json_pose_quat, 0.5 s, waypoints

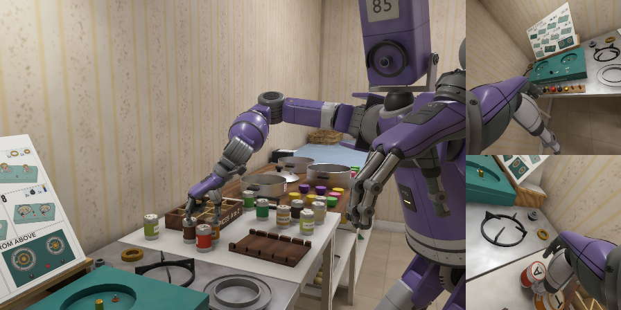R 572 -148 931, 0 0 -100, 100 -2 0, 37, tips 15 11 124, 15 82 125, 6 44 75, -10 40 66. L 370 442 1146, 0 0 -100, -100 0 0, 96, tips 15 12 123, 21 -106 124, 4 -106 125, -13 -107 122. Base. Camera 638 829 1292, -15 -97 -17, -99 16 -1
{"right": {"position": [0.572, -0.148, 0.931], "rotation": [0.001, -0.713, -0.701, 0.000], "gripper": 0.037, "thumb": [0.015, 0.011, 0.124], "index": [0.015, 0.082, 0.125], "middle": [0.006, 0.044, 0.075], "ring": [-0.010, 0.040, 0.066]}, "left": {"position": [0.370, 0.442, 1.146], "rotation": [0.001, -0.707, 0.707, -0.001], "gripper": 0.096, "thumb": [0.015, 0.012, 0.123], "index": [0.021, -0.106, 0.124], "middle": [0.004, -0.106, 0.125], "ring": [-0.013, -0.107, 0.122]}, "base": [0.000, 0.000, 0.000]}

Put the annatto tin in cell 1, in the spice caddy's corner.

{"right": {"position": [0.572, -0.149, 0.904], "rotation": [0.002, -0.713, -0.701, 0.000], "thumb": [0.016, 0.011, 0.124]}, "left": {"position": [0.370, 0.443, 1.146]}}
